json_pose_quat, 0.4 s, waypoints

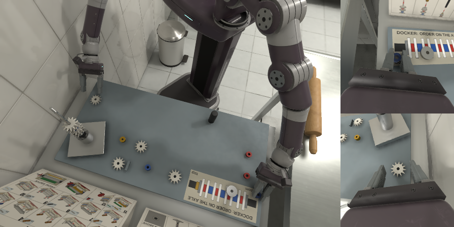R 583 -63 77, 51 54 -67, 72 -69 0, 67. L 297 712 34, 67 33 -66, 44 -90 0, 22. Base. Camera 593 533 849, -26 -33 -91, -80 61 1
{"right": {"position": [0.583, -0.063, 0.077], "rotation": [0.159, -0.840, -0.360, -0.373], "gripper": 0.067}, "left": {"position": [0.297, 0.712, 0.034], "rotation": [0.093, -0.889, -0.205, -0.400], "gripper": 0.022}, "base": [0.000, 0.000, 0.000]}

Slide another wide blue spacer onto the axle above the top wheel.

{"left": {"position": [0.298, 0.712, 0.047], "rotation": [0.093, -0.889, -0.205, -0.398], "gripper": 0.019}}
